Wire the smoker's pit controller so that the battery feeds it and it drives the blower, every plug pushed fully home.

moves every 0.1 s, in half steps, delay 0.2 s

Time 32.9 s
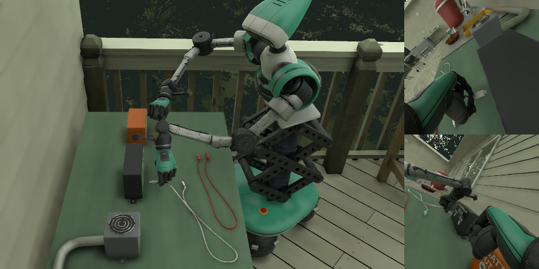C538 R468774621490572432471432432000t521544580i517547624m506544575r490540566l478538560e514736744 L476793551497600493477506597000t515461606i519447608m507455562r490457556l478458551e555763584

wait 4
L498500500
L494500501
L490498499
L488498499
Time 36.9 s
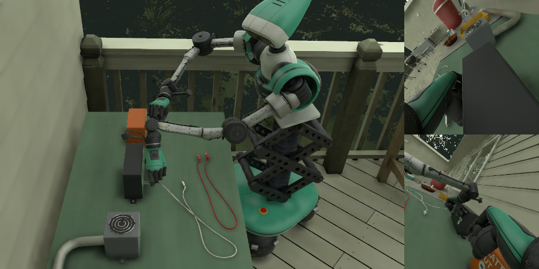C538 R468774622490572432471432432000t521544580i517547624m506544575r490540566l478538560e515736744 L467793552499600493476507597010t517471607i518435607m507457574r490459562l478460556e546754589

L508480503r500500502l501500501
L515470504
L521464504500502500500r500501501l500501501
L522470502502510502500r500501501l500501501
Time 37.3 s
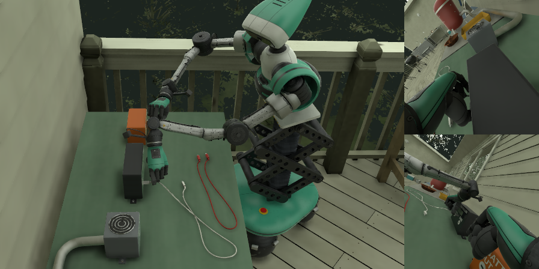C538 R468774621490572432471432432000t521544580i517547624m506544575r490540566l478538560e514736744 L468790552499600493476507597010t518471607i518435607m507456574r490459565l479460559e547755588

L524482499503520506500
L526484501505526506500
L530482501505532506500
L532480500505534508500
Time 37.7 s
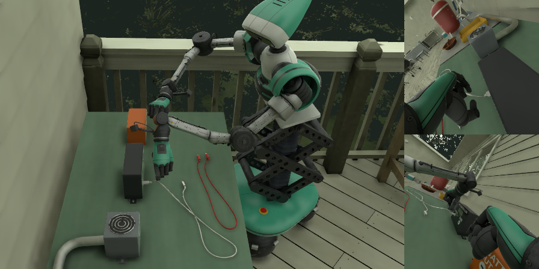C538 R468774621490572432471432432000t521544580i517547624m506544575r490540566l478538560e514736744 L473785552496600494484505599009t518471607i518435607m507456574r490460566l478461560e553760584

L532482502507532507500
L532486502507532507500
R502500498 L532492502505534508500
R510502479 L533498504505534508500
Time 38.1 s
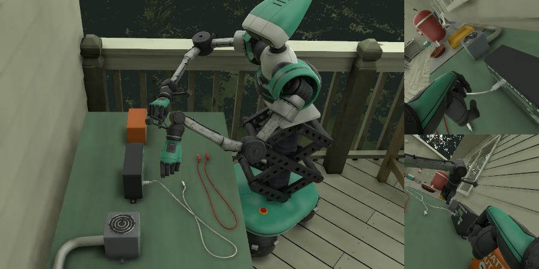C538 R468774621490572432471432432000t521544580i517547624m506544575r490540566l478538560e514736744 L479781552490600500508501600009t518471607i518435607m507456574r490460566l478461560e564767578

R519504458502500500500 L533502506507534507500
R528506441502502500500 L533504506507532507500e560516479
R532506430502502502500 L533506504505532508500
R534508424502502502500 L535508504505532508500
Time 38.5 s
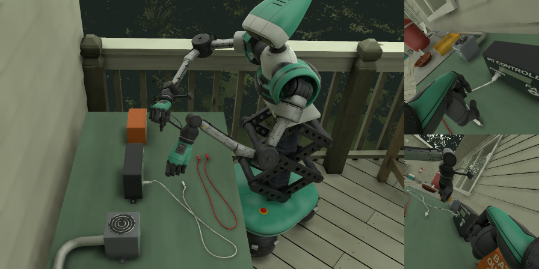C538 R470774617490573432471433432000t521544580i517547624m506544575r490540566l478538560e514737740 L486780554485599507533498594009t518471607i518435607m507456574r490460566l478461560e576773573

R536508424502502500500 L535508506507532507500
R536508424502502500500 L533508508507534507500
R536508424502502502500 L533508506507534507500
R534506424502502502500 L531512507507532507500
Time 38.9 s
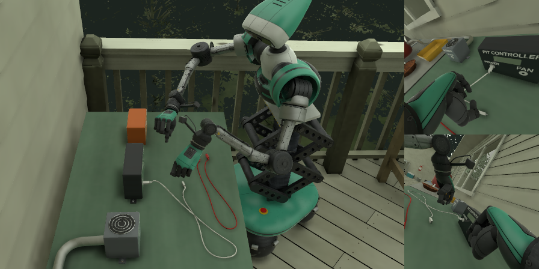C538 R477776600490574433470434431000t521544580i517547624m506544575r490540566l478538560e513742728 L493782555483597515555497583009t518471607i518435607m507456574r490460566l478461560e590776569

R534506426502502502500 L529516505505532508500
R536508424502502500500 L525520503505534508500
R536510424502504500500 L523524503507534507500
R534514426502504502500 L521526504507532507500
